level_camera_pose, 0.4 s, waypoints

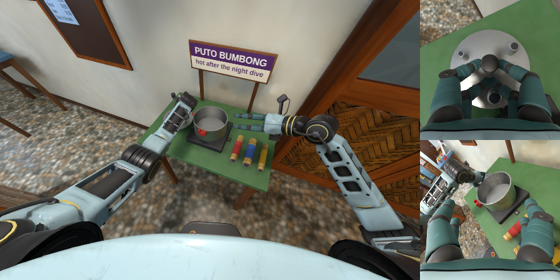R 140 389 358, -67 48 57, 74 50 45, 112, tips 19 -66 131, 19 66 131, -19 66 131, -19 -66 131. L -176 564 561, -38 81 46, 77 0 64, 23, tips 18 19 130, 19 -20 131, -19 -5 130, -19 5 130. Camera 628, 0 82 57, 100 0 0
R535597339433548557574550545112t500500500i500500500m500500500r500500500 L456641390462581546577500564023t500500500i500500500m500500500r500500500

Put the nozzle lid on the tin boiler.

L456638390462581546577500564007t500475488i500541475m500535473r500465472
